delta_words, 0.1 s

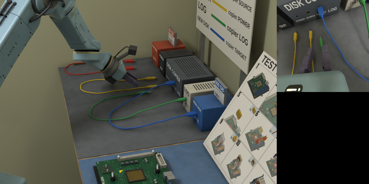R -22 669 1309, 75 64 13, 18 -1 -98, 25. Camera 723, -1 47 88, 100 1 0

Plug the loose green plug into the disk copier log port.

R right 4 down 3 away 1
